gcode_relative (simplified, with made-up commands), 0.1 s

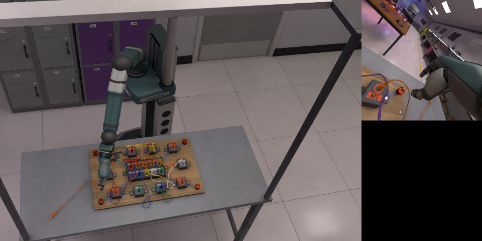R 462 581 141, 24 21 -95, 47 83 30, 26, tips 15 18 125, 15 75 125, 7 44 74. Base. Camera 693 1546 1846, -35 -54 -77, -89 44 10

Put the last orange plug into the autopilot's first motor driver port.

G91 G1 X10.2 Y-1.1 Z0.1 A1.9 B1.9 C-2.7 S26.5
